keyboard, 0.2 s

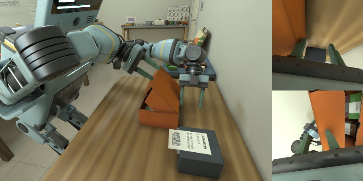R 61 247 552, 81 53 -25, -51 85 15, 44. L 209 374 502, -15 84 -52, 96 -1 -29, 62. Base. Camera 438, -3 51 86, 100 5 0

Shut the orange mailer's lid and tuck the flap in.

R> d11 r12 s3
